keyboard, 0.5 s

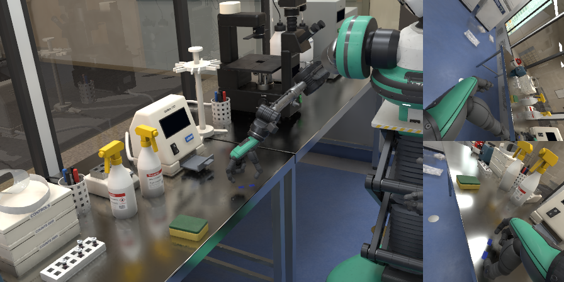R 52 737 1360, 5 97 -22, -98 1 -20, 41, tips 15 9 116, 15 86 118, 6 43 75, -10 40 66, -22 39 60. L 422 544 944, -81 13 57, 49 -37 78, 96, tips 15 12 123, 21 -106 124, 4 -106 125, -13 -107 122, -28 -104 102. Camera 764, -3 40 92, 100 8 0

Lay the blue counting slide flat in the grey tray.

R> d2 f18 s3 z2
